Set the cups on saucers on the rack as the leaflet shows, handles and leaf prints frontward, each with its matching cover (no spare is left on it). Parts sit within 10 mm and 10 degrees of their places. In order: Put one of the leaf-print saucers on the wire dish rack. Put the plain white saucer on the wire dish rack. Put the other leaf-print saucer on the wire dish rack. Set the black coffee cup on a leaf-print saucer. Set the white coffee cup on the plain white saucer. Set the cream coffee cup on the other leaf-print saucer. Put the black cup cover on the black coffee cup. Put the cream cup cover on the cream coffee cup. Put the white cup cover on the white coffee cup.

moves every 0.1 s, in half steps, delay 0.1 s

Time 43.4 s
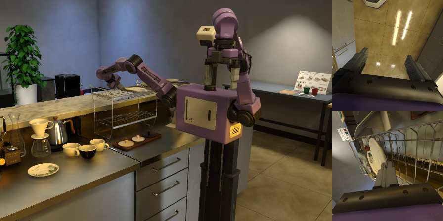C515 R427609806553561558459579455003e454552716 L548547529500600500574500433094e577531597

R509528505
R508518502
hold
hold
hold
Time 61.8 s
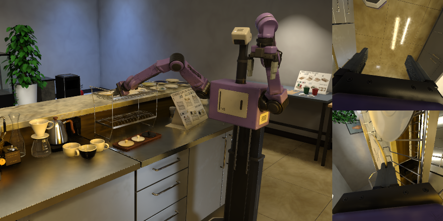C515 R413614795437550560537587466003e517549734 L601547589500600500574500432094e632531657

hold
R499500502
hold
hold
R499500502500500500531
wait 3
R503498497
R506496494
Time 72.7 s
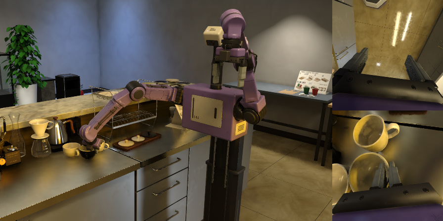C515 R399679693502576565596516479012e460583674 L556547540500600500574500432094e586531608

R500438500
R502408501
R503382511
R505370525502496501500
R506368548502490501500
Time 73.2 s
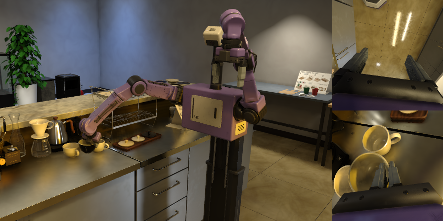C515 R399670693502576565596516479012e462573675 L556547540500600500574500432094e586531608

R505372569500486500500
R507374584500484500500
R508378593500482500500
R510378595500482500500e552404569
R510378595501480498500e554412574
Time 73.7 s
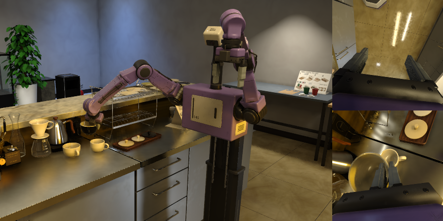C515 R400643705496577564598516487012e470552683 L556547540500600500574500432094e586531608

R510380593501482498500e557420577
R510380593503480499500
R510380595502482501500
R508380595500482500500e566444563
R510382595500482500500e569452541
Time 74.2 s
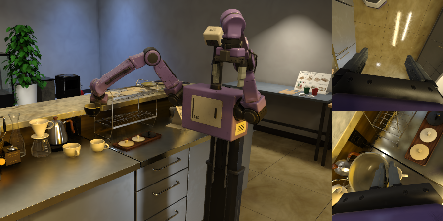C515 R402620723488577563599515501012e481537698 L556547540500600500574500432094e586531608

R510384595500480500500e568462517
R509390597502480501500e562472503
R510398602502482501500e553478498
R510408606502482501500e542484499
R511418612500482500500e533488502
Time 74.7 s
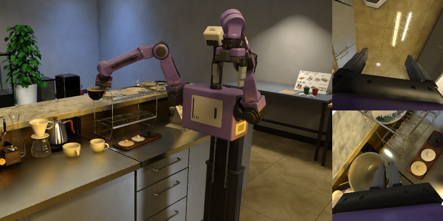C515 R403598742480577561598514513012e494529703 L556547540500600500574500432094e586531608

R511430619500480500500e523492507
R513440624499480502500e513494512
R513454630499480502500e504496520
R514464635502482501500e495498530
R515476639502482501500e487502540
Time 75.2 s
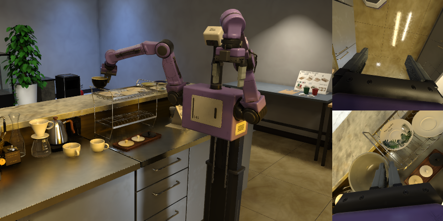C515 R405585766473578557596514526012e498527705 L556547540500600500574500432094e586531608

R515484643502482501500e482504549
R516490648500480500500e479506560
R516492648500480500500e478510569
R515494639502482501500e474514567
R514496622502484501500e473516559
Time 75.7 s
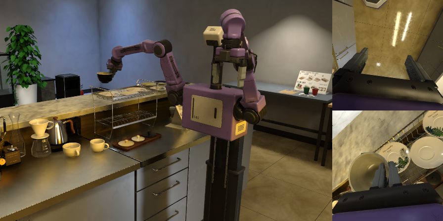C515 R408582793466578553591514538012e494528716 L556547540500600500574500432094e586531608

R510496593502488501500e474516542
R507496563502492501500e480512529
R504496535e487508515
Re494504506
R501498504499498502500
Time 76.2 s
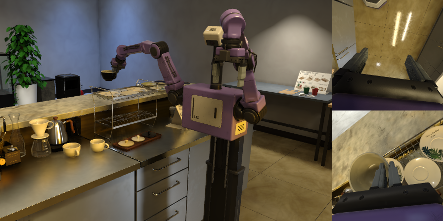C515 R410582811463578550588513545012e490531725 L556547540500600500574500432094e586531608

R502498501
hold
hold
hold
hold
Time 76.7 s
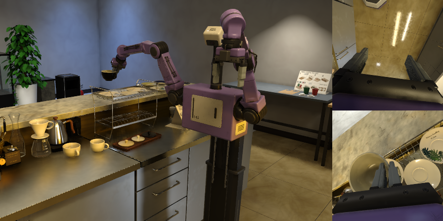C515 R410582813462578550588514546012e490531725 L556547540500600500574500432094e586531608

hold
R503496497
hold
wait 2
R501514498e488504490
R501534498e480508485
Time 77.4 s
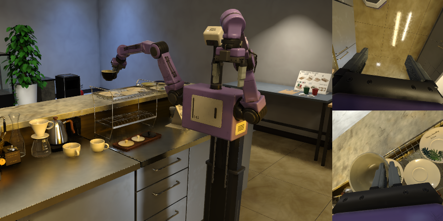C515 R410582812462578550588514546012e490531725 L556547540500600500574500432094e586531608

R501570498
R501598498500502500500
R501612498
R503610499
R503590499
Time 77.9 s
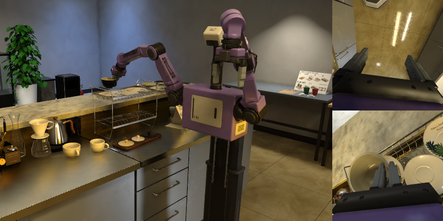C515 R410597812462578550588514545012e486533724 L556547540500600500574500432094e586531608

R503570497
R503546497
R503528497
R503514499
hold
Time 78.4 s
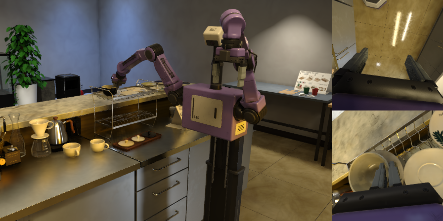C515 R410609812462578550588513545012e483535726 L556547540500600500574500432094e586531608

hold
hold
R500500500500500500514
hold
hold
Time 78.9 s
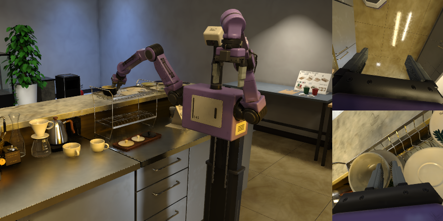C515 R410610812462578550588514545026e483535726 L556547540500600500574500432094e586531608

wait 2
R500490500
R501478498
R503456497
R507438490e515486478
R514426469
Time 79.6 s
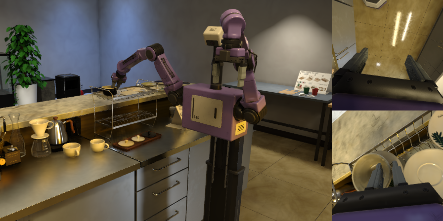C515 R410606812462578550588514545026e483534726 L556547540500600500574500432094e586531608

R519426439501502498500
R507444406501504496500
R489466381501508496500
R473486366504510495500
R463496358504512495500e481526374
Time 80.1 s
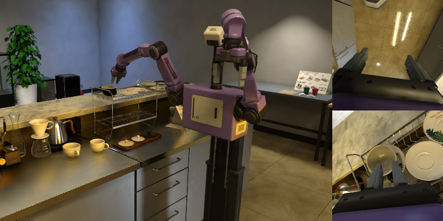C515 R412594797464577552589513543026e488531713 L557547540500600500574500432094e586531608

R461500358504512495500e482536377
R463500358502512494500e486542384
R463500358502512494500
R464500356502512494500
R464500356502512494500
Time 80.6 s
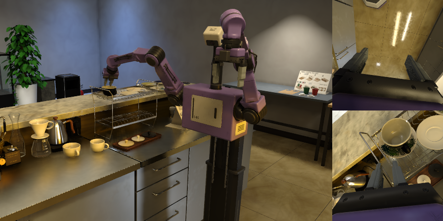C515 R404593770471577557593509536026e485537689 L556547540500600500574500432094e586531608

R463500358502512494500
R464506363502512494500e494548433
R466512370502512494500e491548443
R468524383502512494500e486548452
R471536394502512494500e483546461
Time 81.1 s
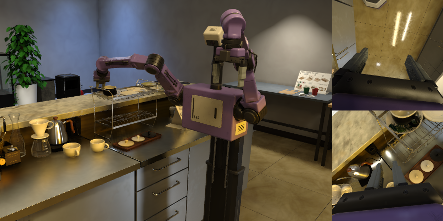C515 R397594743478577560596505528026e485546674 L556547540500600500574500432094e586531608

R474552410502512494500e479548468
R478564424502512494500e475548473
R479580439502512494500e473550479
R483592453499512496500e470552482
R487608467499512496500
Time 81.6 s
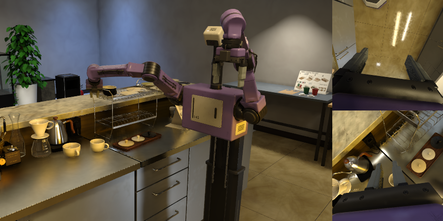C515 R392605727486576563598501521026e480555668 L556547540500600500574500432094e586531608

R490620480499512496500
R492632491502512494500
R494640500502510494500e458572495
R494646505502510494500e456578499
R496648505499510496500e457580503
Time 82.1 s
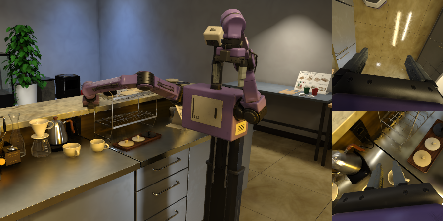C515 R390629724494576564599497513026e473567666 L556547540500600500574500432094e586531608

R496646505499512496500e457582511
R497644503499512496500e457586516
R494632494
R492616485501506498500
R490590478
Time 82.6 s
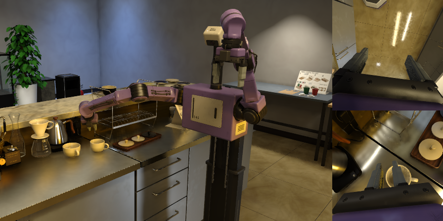C515 R389657724501576565600494505026e465583667 L556547540500600500574500432094e586531608

R492564479
R495536484
hold
hold
hold
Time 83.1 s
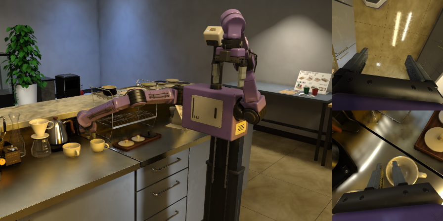C515 R388668721502576565600494504026e462592669 L556547540500600500574500432094e586531608

hold
R500510500498500499500
R500522500
R499536502499500497500
R497544501
R499546502
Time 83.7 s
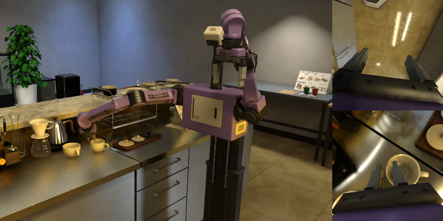C515 R388670720502577564600493504026e461593670 L556547540500600500574500432094e586531608

R500542500
R500534500
R500524500
hold
hold
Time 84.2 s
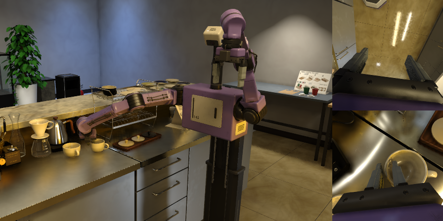C515 R388678721503577564600493504026e460598672 L556547540500600500574500432094e586531608

hold
R500500500500500500474
hold
hold
hold
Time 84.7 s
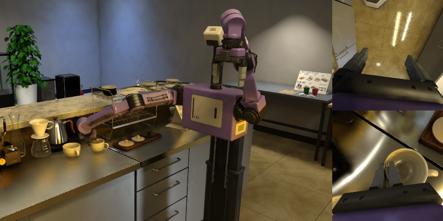C515 R388679721503577564600493504013e460599672 L556547540500600500574500432094e586531608

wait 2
R500486500
R500470500e509484490
R500438500e513464485
R503408499500500500500e514448481
R503378499
R503358499
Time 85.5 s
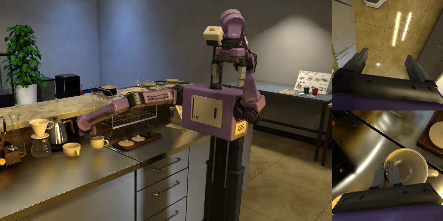C515 R387672721502577564600493505013e461594670 L556547540500600500574500432094e586531608

R502348501
R501346503
R501346503e523424501
R502344501
R502344501
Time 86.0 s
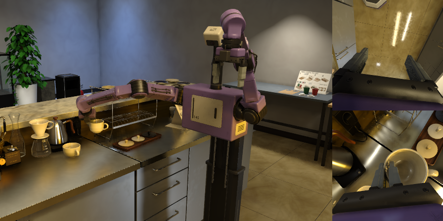C515 R388647721502577564600493505013e465578669 L556547540500600500574500432094e586531608

R502344501
R502344501
R502346501e513444525
R501348503
R504354508
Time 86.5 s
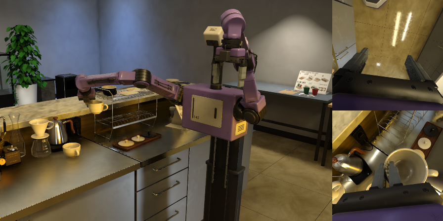C515 R388613721502577564600493505013e469564672 L556547540500600500574500432094e586531608

R510368522500504500500
R518388541500506500500
R529414568500510500500
R540440592501512498500e506470527
R548464614501516498500
